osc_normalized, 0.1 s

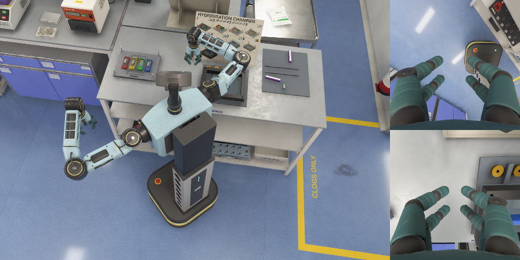R 424 -386 102, 1 0 -100, -70 -71 0, 18, tips 19 -17 131, 19 17 131, -19 17 131, -19 -17 131. L 338 369 161, 0 0 -100, 0 -100 0, 38, tips 19 27 131, 19 -27 131, -19 -27 131, -19 27 131. Base. Camera -643 440 1660, 37 -31 -88, -59 -80 3

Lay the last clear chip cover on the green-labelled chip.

[-0.095, -0.113, 0.002, 0.000, 0.000, 0.000, 0.68, 0.000, 0.000, 0.000, 0.000, 0.000, 0.000, 0.000, 0.000, 0.000, 0.000, 0.000, 0.000, 0.000, 0.000, 0.000, 0.000, 0.000, 0.000, 0.34, 0.000, 0.000, 0.000, 0.000, 0.000, 0.000, 0.000, 0.000, 0.000, 0.000, 0.000, 0.000, 0.000, 0.000, 0.000]
